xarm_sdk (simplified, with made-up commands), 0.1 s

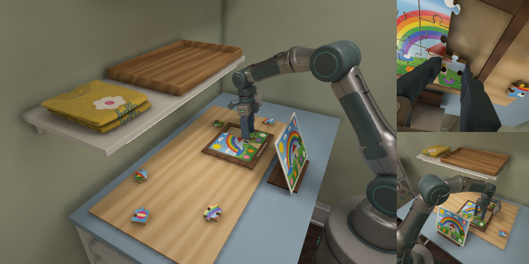R 595 -93 49, -20 -5 -98, 26 -97 0, 44. Base. Camera 45 783 694, 60 -59 -54, -71 -70 -1
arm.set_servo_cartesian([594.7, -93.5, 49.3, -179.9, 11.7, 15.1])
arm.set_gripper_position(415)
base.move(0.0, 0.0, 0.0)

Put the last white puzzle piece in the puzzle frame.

arm.set_servo_cartesian([594.2, -92.1, 49.0, -180.0, 11.7, 15.1])
arm.set_gripper_position(327)
base.move(-0.1, -0.1, 0.0)
